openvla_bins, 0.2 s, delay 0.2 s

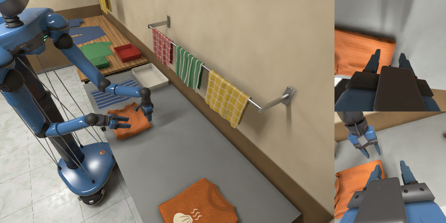R -256 73 1263, 84 12 53, 35 62 -70, 55. L -143 39 1426, 1 72 70, 50 60 -62, 55. Base. Camera 1133, -1 -72 -70

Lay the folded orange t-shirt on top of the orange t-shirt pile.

119 134 138 116 109 144 149 128 128 128 128 128 128 148 128 128 128
